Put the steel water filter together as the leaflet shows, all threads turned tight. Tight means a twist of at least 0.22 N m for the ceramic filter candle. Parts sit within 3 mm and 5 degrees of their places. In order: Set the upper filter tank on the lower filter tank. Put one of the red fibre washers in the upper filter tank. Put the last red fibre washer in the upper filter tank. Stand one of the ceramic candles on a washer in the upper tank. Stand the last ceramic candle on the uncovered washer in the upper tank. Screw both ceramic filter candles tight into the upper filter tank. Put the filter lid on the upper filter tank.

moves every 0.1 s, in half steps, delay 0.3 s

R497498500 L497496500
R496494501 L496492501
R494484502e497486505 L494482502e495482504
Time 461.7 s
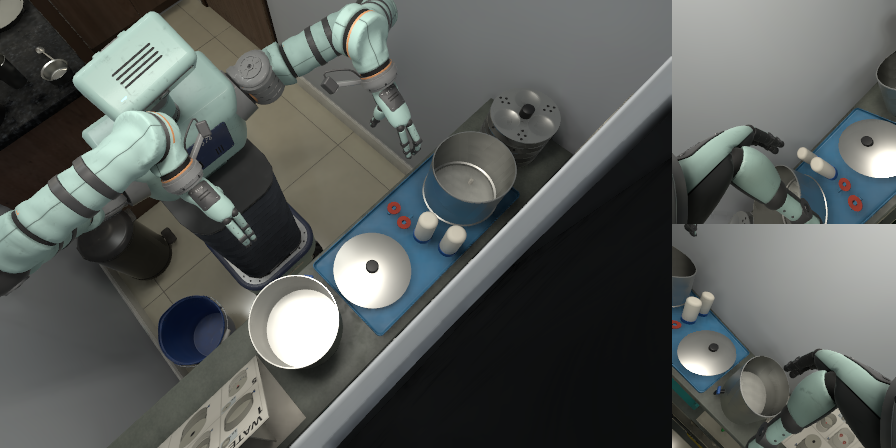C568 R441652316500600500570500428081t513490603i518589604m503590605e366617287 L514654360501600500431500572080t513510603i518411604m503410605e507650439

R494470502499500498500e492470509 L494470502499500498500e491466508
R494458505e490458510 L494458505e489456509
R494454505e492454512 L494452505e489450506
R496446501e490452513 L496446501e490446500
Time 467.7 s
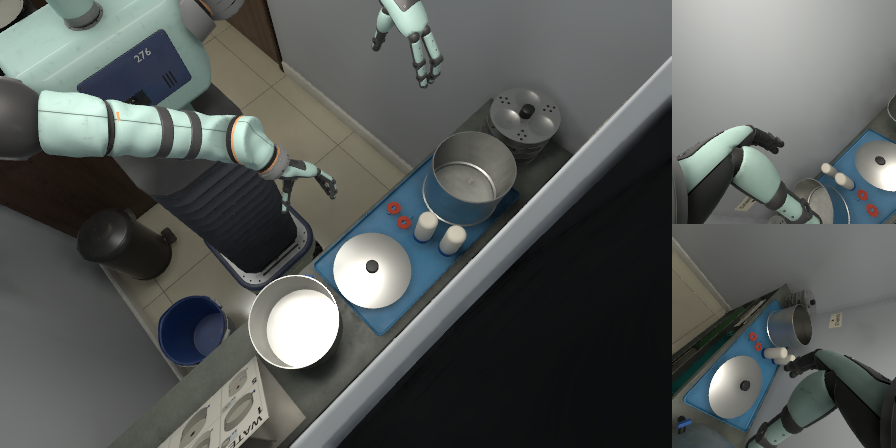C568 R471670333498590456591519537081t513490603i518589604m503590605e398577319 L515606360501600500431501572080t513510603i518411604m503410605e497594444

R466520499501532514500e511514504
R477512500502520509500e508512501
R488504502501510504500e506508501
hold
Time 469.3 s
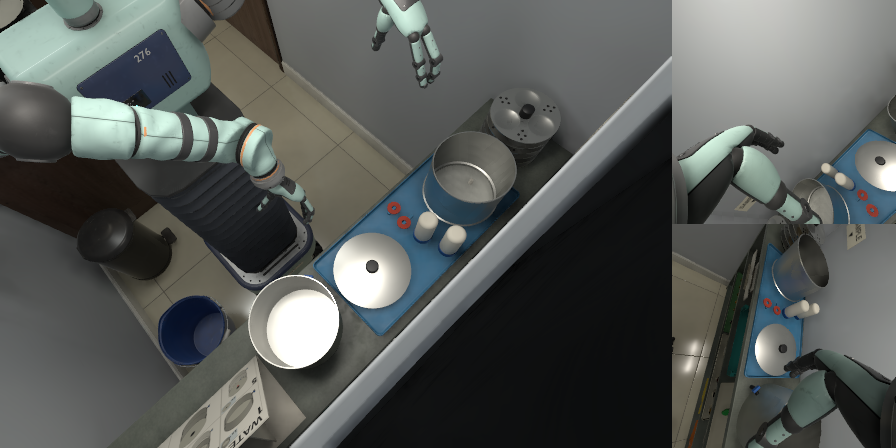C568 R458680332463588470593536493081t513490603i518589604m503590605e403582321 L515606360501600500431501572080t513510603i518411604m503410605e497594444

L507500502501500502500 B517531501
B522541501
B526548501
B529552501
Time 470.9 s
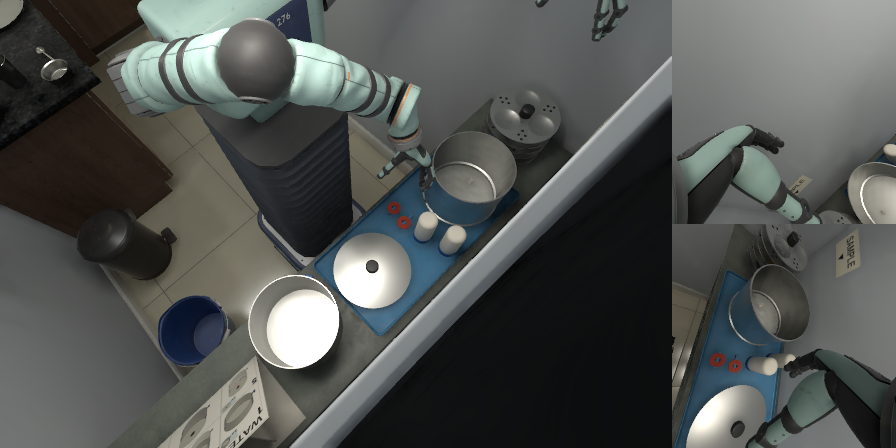C568 R521680350463588470593537494081t513490603i518589604m503590605e465581338 L578606379500600500430500572080t513510603i518411604m503410605e559594461

hold
hold
R498498501
hold
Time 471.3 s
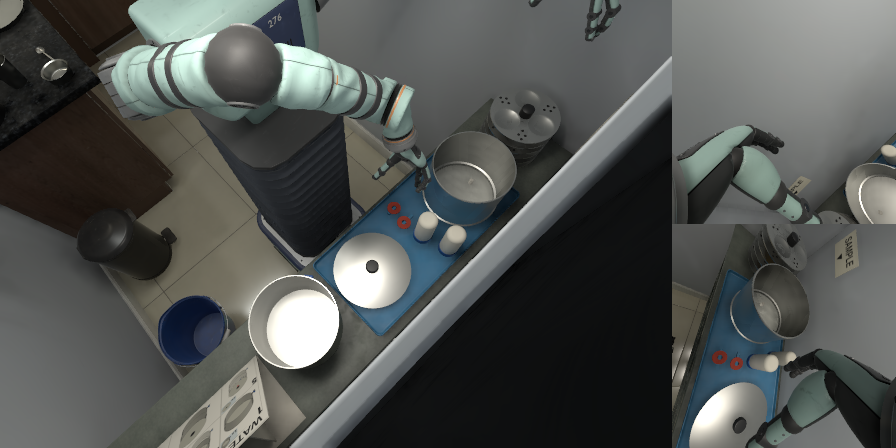C568 R520680350463588470593536494081t513490603i518589604m503590605e466582338 L576605378501600501430500572080t513510603i518411604m503410605e559594461

hold
E500501
E496514
E489541
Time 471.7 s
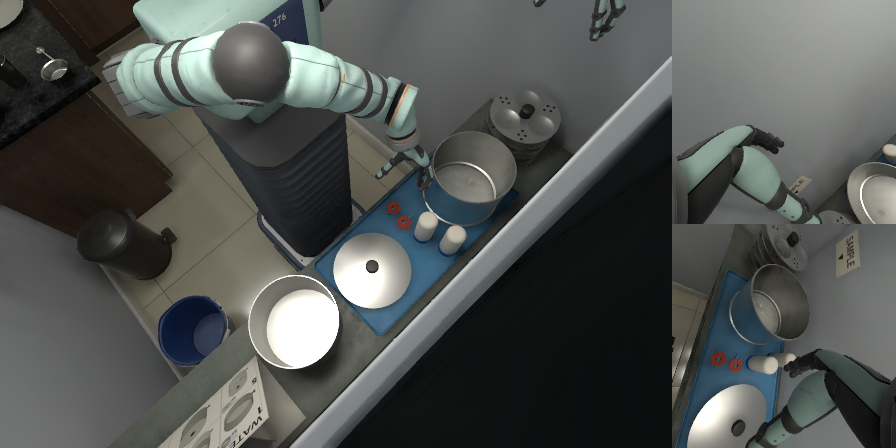C568 R521680350463588470593537494081t513490603i518589604m503590605e466582339 L577606378500600500430500572080t513510603i518411604m503410605e559594461

E481570
E476588
E476586
L494496500 E483562
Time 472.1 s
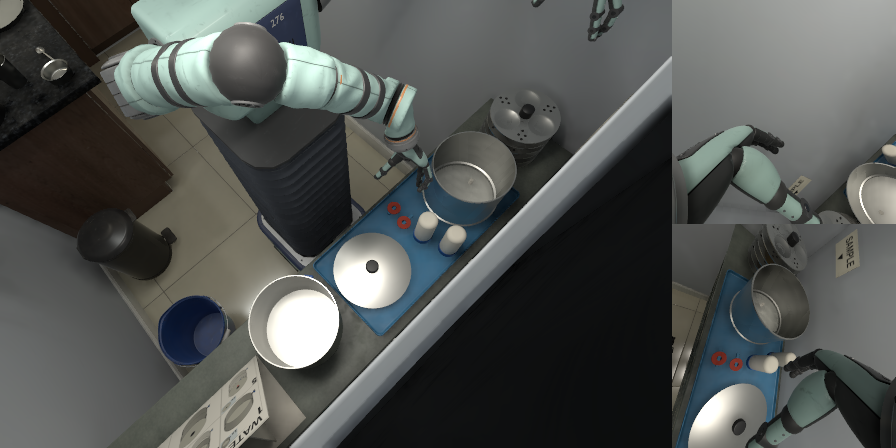C568 R520680350463588470593537494081t513490603i518589604m503590605e466582339 L577606378500600500430500572080t513510603i518411604m503410605e559594461

hold
hold
hold
hold
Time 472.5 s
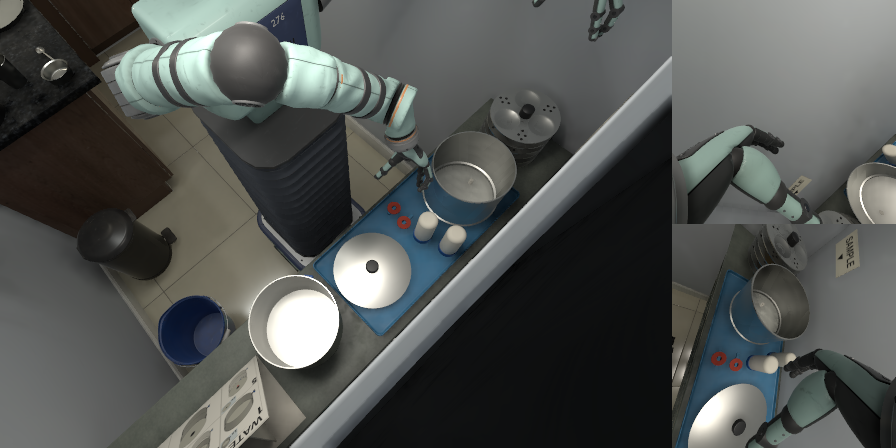C568 R520680350463588470593536494081t513490603i518589604m503590605e466582338 L577606378500600500430500572080t513510603i518411604m503410605e559594461

hold
hold
R501498501501498499500t500501500i500499500m500499500 L497508500500508500500t500499500i500501500m500501500
R506500503504496499500t500506501i500494501m500493500 L499524501500518497500t500494501i500506501m500507500
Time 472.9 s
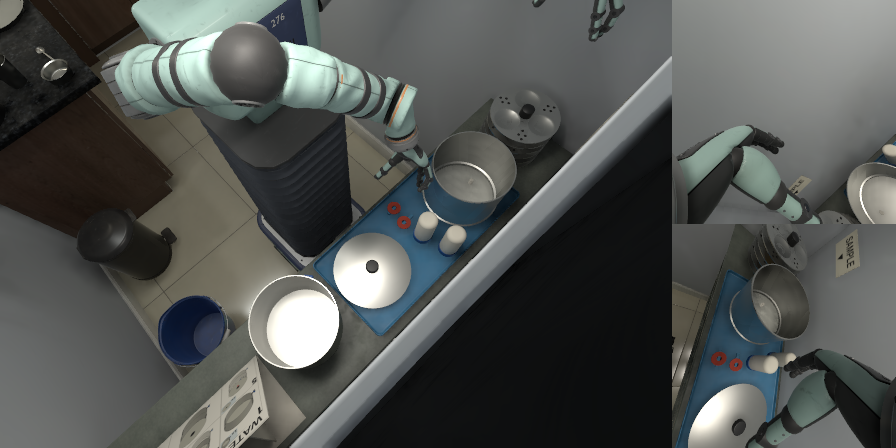C568 R520680350463588470593537494081t513490603i518589604m503590605e466582339 L577606378500600500430500572080t513510603i518411604m503410605e559594461

R511504506506492497500t500511501i500488501m500488500 L504548504500532497500t500489501i500512501m500512500
R518506510508490494500t500515501i500486501m500488500 L509570503500546497500t500485501i500514501m500512500
R524508513511486494500t500513500i500488500m500488500 L511588506501558496500t500487500i500512500m500512500
R528508511513484493500t500512500i500489500m500488500 L513600507501566496500t500489500i500511500m500512500
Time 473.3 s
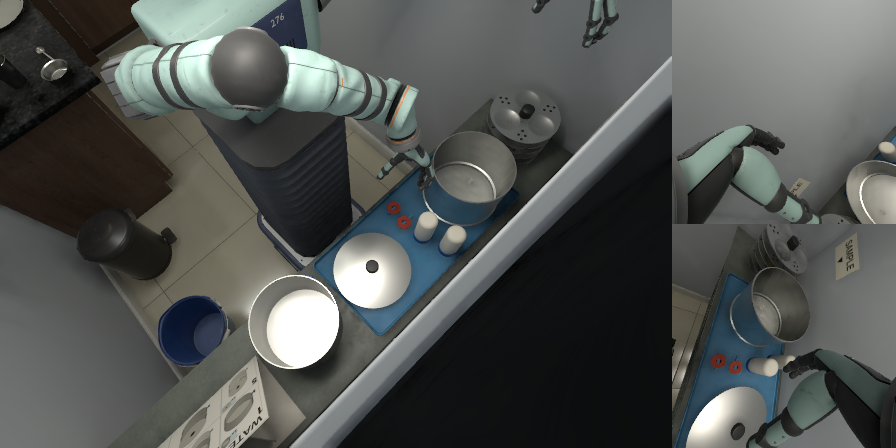C568 R522680350465589471593536496080t513493604i518585605m503586605e466583338 L578610378502600500438501578080t513507604i518415605m504414605e560596463

R528508511513484493500t500512500i500489500m500488500 L514606506501570496500t500488500i500511500m500512500
R528508511513484493500t500508500i500490500m500488500 L513606504503572494500t500492500i500510500m500512500
R528510511511484491500i500495500m500495500 L513606504504570493500t500490499i500505499m500502499
R528510511511482491500t500503500i500496500m500495500 L511606506504570493500t500501500i500502500m500501500
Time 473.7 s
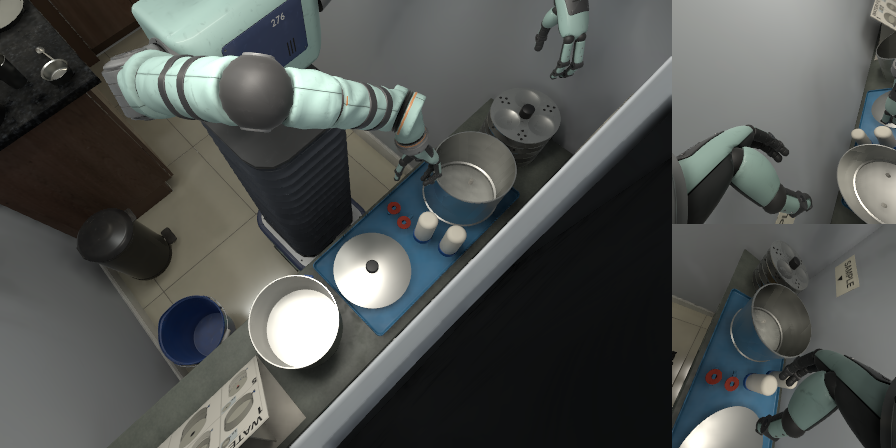C568 R528683353471593475594532509049t513509605i518569606m503571605e467588334 L581631380504600500478501598049t513492605i518431606m504430605e561608470

R527510513511482491500t500503500m500498500 L511606506506572494500t500497500i500502500m500502500
R527510513511484491500t500502500i500497500 L513604504506572494500t501490498i500509498m500506499
R530510512510482490500t501510498i500492498m500496499 L514604506507570493500t500499500i500502500m500502500
R530508512510482490500t500502500i500499500m500499500 L513604507507568493500t500494499i500504499m500502499
